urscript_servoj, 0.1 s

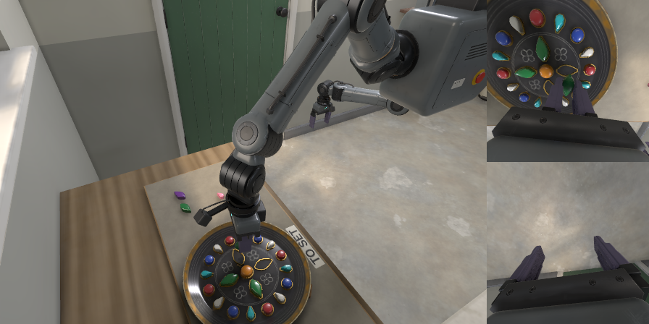R joints 21 -7 -17 65 1 -87 18, 528 -81 577, 0 0 -100, 0 100 0, 94. L joints 29 135 -116 92 -11 37 -39, -128 743 848, 0 0 -100, 97 -24 0, 22. Torso joints 294. Base. Camera -474 922 1410, 68 -36 -64, -47 -88 -1
servoj([0.3664, -0.1224, -0.3041, 1.1363, 0.0170, -1.5218, 0.3100]) # right
rq_move(0) # right
servoj([0.4978, 2.3596, -2.0264, 1.6062, -0.1945, 0.6401, -0.6768]) # left
rq_move(195) # left
set_torso([0.294])
set_base([0.000, 0.000, 0.0000])

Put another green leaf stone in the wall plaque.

servoj([0.3680, -0.1225, -0.3055, 1.1346, 0.0175, -1.5213, 0.3108]) # right
servoj([0.5627, 2.3985, -2.1102, 1.6315, -0.1997, 0.6144, -0.6082]) # left
rq_move(202) # left
set_base([0.000, 0.000, 0.0003])
